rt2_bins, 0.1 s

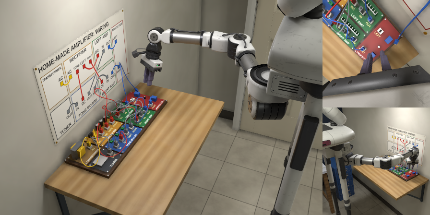R 808 -247 117, 13 23 -96, 85 -52 -1, 23. Base. Camera 150 935 959, 36 -72 -59, -90 -43 -3

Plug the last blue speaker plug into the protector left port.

0 130 120 126 118 133 108 202 128 128 128
